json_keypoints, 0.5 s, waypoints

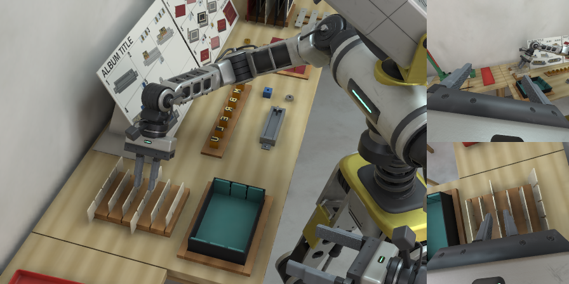R 521 -188 82, 29 41 -86, 82 -57 0, 24. L 356 286 356, 67 -73 -14, -74 -62 -28, 110. Base. Camera 687 748 1051, -25 -71 -66, -95 31 4
{"right": {"points": [487.1, -237.2, 185.9, 503.2, -175.0, 82.1, 539.7, -200.4, 82.1]}, "left": {"points": [275.9, 373.8, 373.5, 308.0, 245.9, 338.4, 403.8, 326.1, 374.6]}, "base": [0.0, 0.0, 0.000]}

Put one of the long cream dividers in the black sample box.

{"right": {"points": [484.1, -233.1, 149.6, 499.7, -171.2, 45.6, 536.4, -196.4, 45.6]}, "left": {"points": [275.9, 373.8, 373.6, 308.1, 245.9, 338.5, 403.8, 326.0, 374.6]}, "base": [-0.1, 0.0, 0.000]}
